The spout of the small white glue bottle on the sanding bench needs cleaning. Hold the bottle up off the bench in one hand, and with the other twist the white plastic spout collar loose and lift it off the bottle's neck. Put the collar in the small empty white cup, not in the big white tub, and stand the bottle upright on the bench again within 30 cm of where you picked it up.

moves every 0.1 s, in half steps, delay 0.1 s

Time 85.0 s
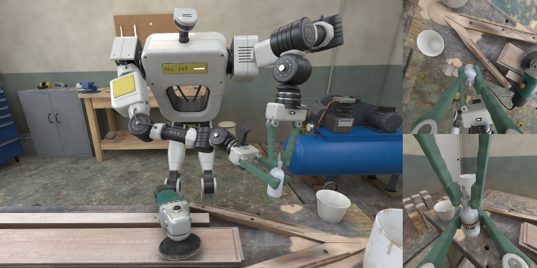C519 R556584375557523421423484439031e437567461 L554572381491599485404487473020e607482445

hold
L508486500
L525476498504502499500e500470508
R499496504502492498500 L558480491510506494500e494462507
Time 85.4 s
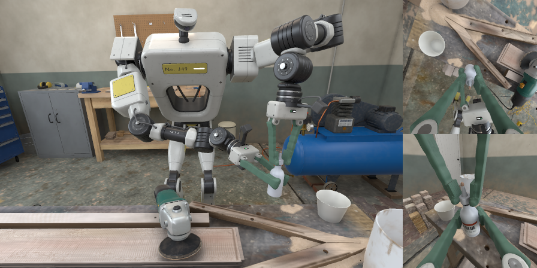C519 R556584375557523421423484439031e437567461 L555570381491599486404488473020e608481445

R497496505507484497500 L584492482510510490500e492482500
R495502505511476496500 L594512476510510490500e495500497
R496508507513470495500 L594530476510508492500e484498490
R498514508513468495500 L589542477510508492500e475500484
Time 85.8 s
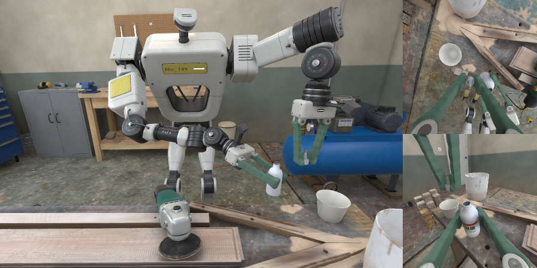C519 R555584377567526431431489429031e432568459 L573571377496600494402495479020e606477446

R498520508513468495500 L581550477508508492500
R499526506511472496500 L561556483506504493500
R499526504509476496500 L540556488
R500524502507486497500 L522546493
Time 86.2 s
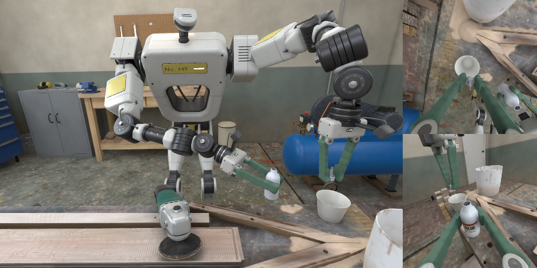C519 R555589378581529450448498415031e425566455 L589582373500600501401500483020e601480442

R500518502 L509532498
R500508502 L502516500
hold
hold
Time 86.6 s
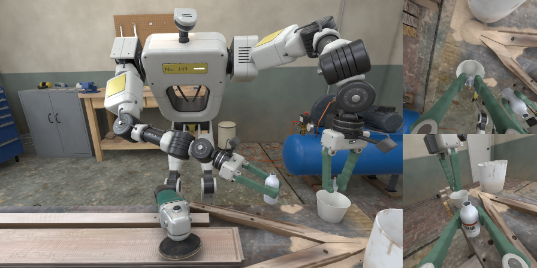C519 R555592378584529454451500413031e425565454 L591588372500600500401500483020e601484440

hold
R500506498 L499530496
R498510498 L500560492
R499514496 L502564492e494550490
R499514496 L501548494e501546496
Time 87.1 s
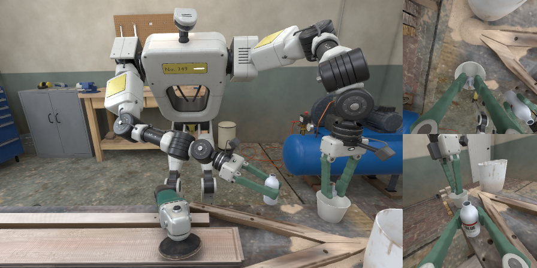C519 R555593378584529453451500413031e425566455 L591594372500600501401500483020e599488439

R498512498 L500532500
R498510498 L500518502
hold
L500502500
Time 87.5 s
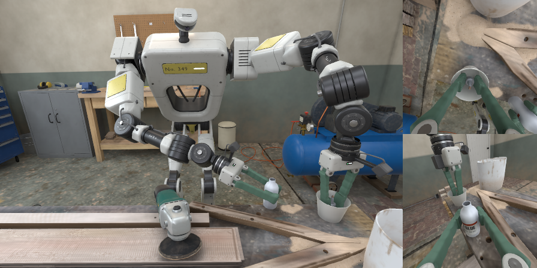C519 R554596377584529453451500413031e426566455 L591602371500600500401500483020e599495438

R500500500
L500500500
L500500500500500500510
L500500500500500500506
hold
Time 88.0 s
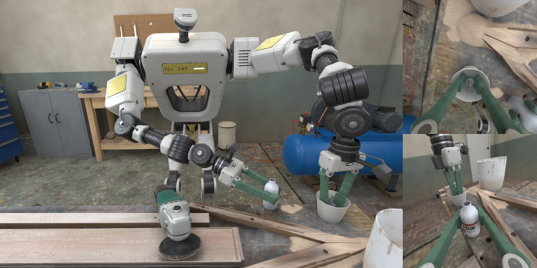C519 R554596377584529453451500413031e426566455 L591602371500600500401500483020e599495438

hold
hold
hold
L500498500
L500484500
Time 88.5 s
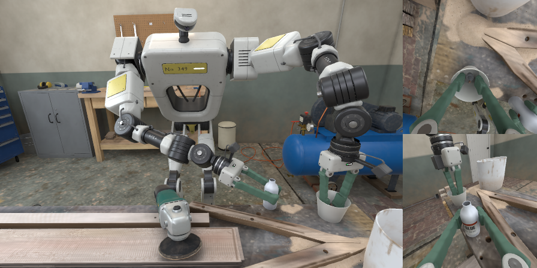C519 R554596377583529453451500413031e426566455 L591602371500600500401500483026e599495438

R500500500 L500466500
R500506500 L500440500
R500512500 L500420500
R500512500 L500410500
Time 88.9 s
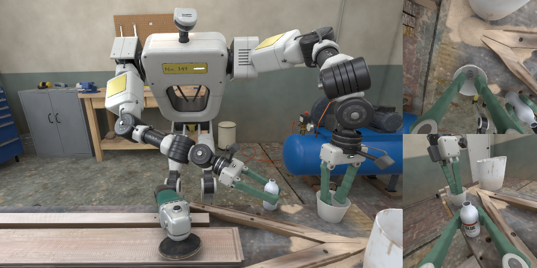C519 R554597377584529453451500413031e426566455 L591595371500600500401500483026e600491439

R500508502 L500412500
R500504502 L500426500
R500504500 L500444502
L500468502
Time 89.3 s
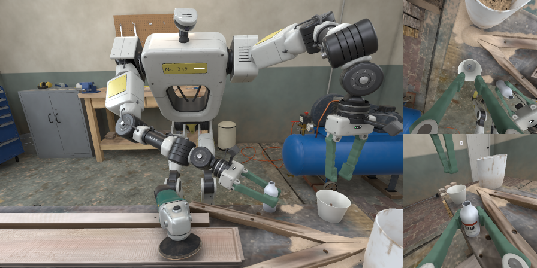C519 R554599377584529453451500413031e426566456 L591576371500600500401500483026e600480441

hold
hold
hold
hold
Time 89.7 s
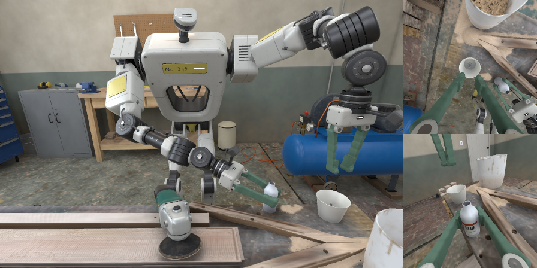C519 R554599377583529453451500413031e427566456 L591572371500600500401500483026e600478441

R500502500500498500536 L500500500500500500534
hold
hold
hold
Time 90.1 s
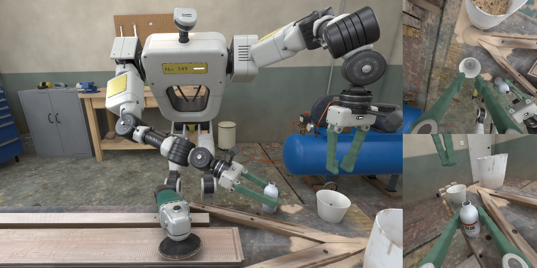C519 R554599377584529454452500412039e427566456 L591572371500600500401500483029e600478441

hold
hold
R498498502
R486494507
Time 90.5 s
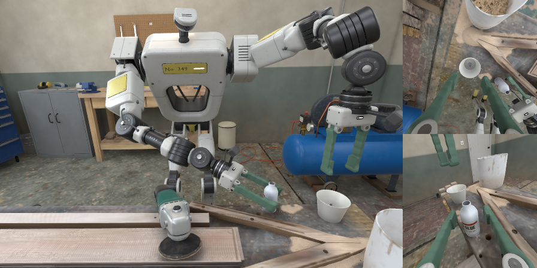C519 R554599377584529454452500412068e427566456 L591572371500600500401500483060e600478441

R470486516
R451474526
R439464535e419518506 L498500500
R436458539500500500500e414512507
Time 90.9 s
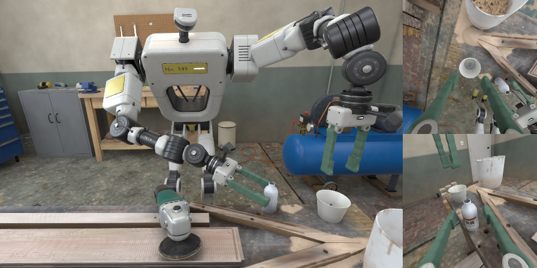C519 R548596380584529454452500412068e418569456 L591572371500600500401500483060e600478441

R439454535
R451456528
R464464523
R481480512
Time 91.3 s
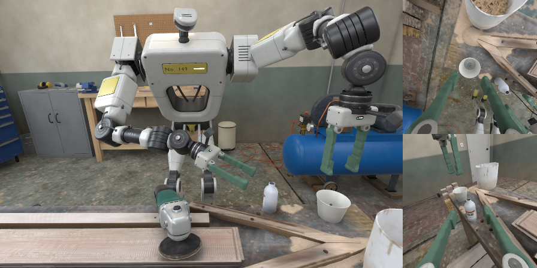C519 R535587388583530454451500413068e402571458 L591572371500600500401500483060e599478441

L502500500
hold
hold
hold
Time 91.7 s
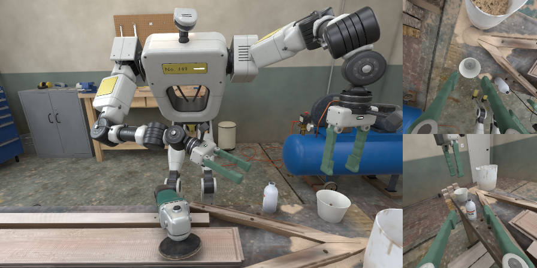C519 R532584389584530454452500412068e399571458 L591572371500600500401500483060e600478441

hold
hold
hold
hold
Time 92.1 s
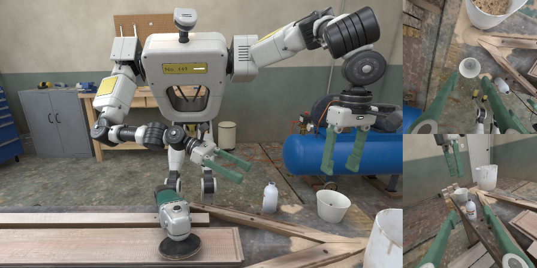C519 R532584389584529454452500412068e399571458 L591572371500600500401500483060e600478441

hold
hold
hold
hold
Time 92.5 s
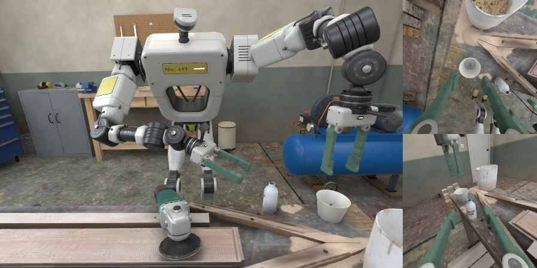C519 R532584389584529454452500412068e399571458 L591572371500600500401500483060e600478441

done
